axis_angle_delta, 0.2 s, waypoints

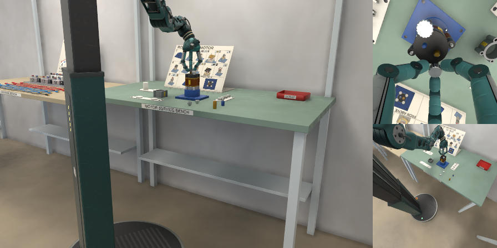R 492 330 1003, 0 0 -100, -58 82 0, 22, tips 0 -19 151, 17 10 152, -17 10 151. Base. Camera -300 -1185 1166, 43 86 -26, 89 -45 0

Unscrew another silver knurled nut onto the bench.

position: 0.0 0.0 -0.1; rotation: 0.01 -0.01 -1.00 13.9; gripper: 2.1; thumb: 0.0 0.1 0.2; index: -0.3 -0.2 0.1; middle: -0.2 0.1 0.1
base: 0.0 0.0 0.0
